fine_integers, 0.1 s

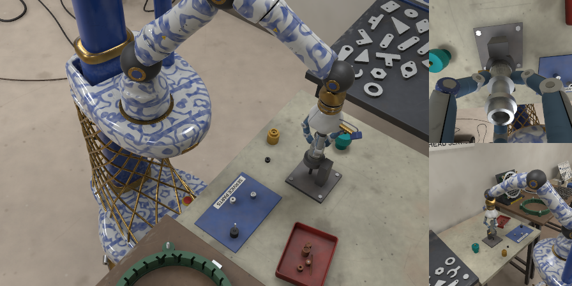R 484 276 150, -1 0 -100, -36 -93 0, 31, tips 0 -23 147, 21 13 146, -20 11 146. Base. Camera 983 -475 1213, -49 39 -78, 60 80 2
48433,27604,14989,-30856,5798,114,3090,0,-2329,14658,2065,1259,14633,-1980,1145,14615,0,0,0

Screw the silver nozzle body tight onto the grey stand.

48507,27569,14861,-30892,5605,117,1786,0,-2429,14658,2165,1259,14633,-1980,1245,14615,-5,-2,-2
